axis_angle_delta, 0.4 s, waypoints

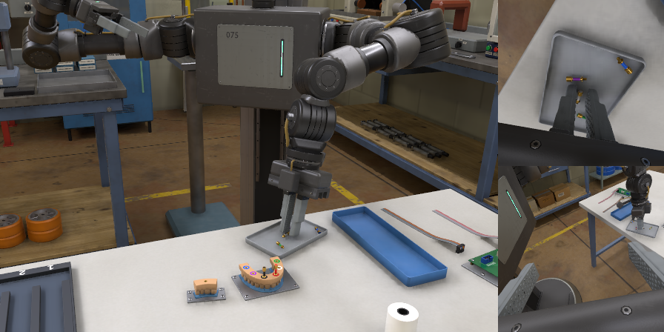R 378 -226 340, -8 90 -42, 99 13 10, 110. L 631 214 19, 24 -11 -96, 43 90 1, 13. Camera 1465 377 480, -89 -26 -37, -28 96 0

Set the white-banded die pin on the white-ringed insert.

right position: 0.0 -0.1 0.0
left position: 0.1 -0.2 0.5; rotation: -0.42 -0.91 -0.01 27.5
